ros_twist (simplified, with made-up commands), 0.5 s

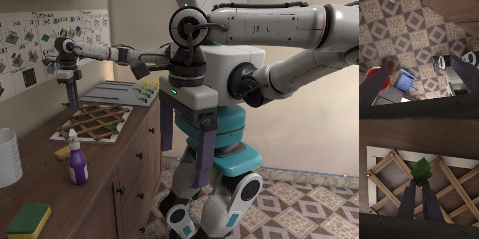R 468 -405 103, -1 0 -100, -53 -85 0, 13. L 364 347 238, 0 0 -100, 0 -100 0, 128. Base. Camera 592 710 529, -47 -78 -42, -87 50 4

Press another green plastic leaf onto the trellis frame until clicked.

right_twist: {linear: {x: 0.126, y: 0.076, z: -0.016}, angular: {x: -0.01, y: 0.01, z: 0.03}}
right_gripper: {position: 0.000}
left_twist: {linear: {x: 0.000, y: 0.000, z: 0.000}, angular: {x: 0.00, y: 0.00, z: 0.00}}
left_gripper: {position: 0.128}
cmd_vel: {linear: {x: 0.000, y: 0.000}, angular: {z: 0.000}}
